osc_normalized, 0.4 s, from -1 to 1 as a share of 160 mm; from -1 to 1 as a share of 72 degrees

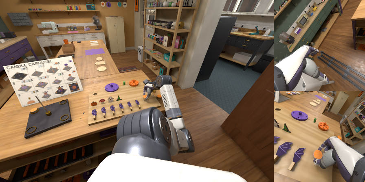R 101 -704 61, 24 11 -97, 43 -90 1, 20, tips 15 22 124, 15 69 125, 7 44 64, -10 41 57, -22 41 51. L 555 313 248, 0 0 -100, -100 0 0, 96, tips 15 12 123, 21 -106 124, 4 -106 125, -13 -107 122, -28 -104 102. Base. Head -81 37. Camera 64 -86 577, 13 -78 -61, -99 -16 0

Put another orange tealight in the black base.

[0.339, 0.191, 0.104, 0.000, 0.000, 0.000, 0.90, 0.000, 0.000, 0.000, 0.000, 0.000, 0.000, 0.000, 0.007, -0.003, 0.001, 0.006, -0.008, 0.000, 0.000, 0.000, 0.000, 0.000, 0.000, 0.000, 0.000, 0.000, -1.00, 0.000, 0.000, 0.000, 0.000, 0.000, 0.000, 0.000, 0.000, 0.000, 0.000, 0.000, 0.000, 0.000, 0.000, 0.000, 0.000, 0.000, 0.000, 0.000, 0.000]
